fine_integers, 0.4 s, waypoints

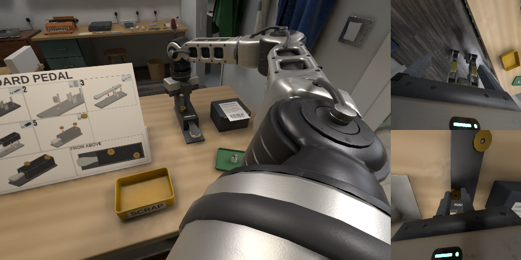R 402 -552 75, 0 0 -100, -49 -87 0, 24. L 367 168 314, 0 0 -100, 0 -100 0, 110. Base. Head -61 40. Camera 82 -74 447, 37 -67 -64, -87 -49 0
40170,-55233,7514,30371,-7987,42,2405,36735,16813,31443,-31415,-22,5,11000,0,0,0,-10636,6967

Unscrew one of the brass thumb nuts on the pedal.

40176,-55227,7501,30971,-5215,46,3505,36709,16787,31496,-31413,-21,-6,11000,3,3,0,-10629,6966
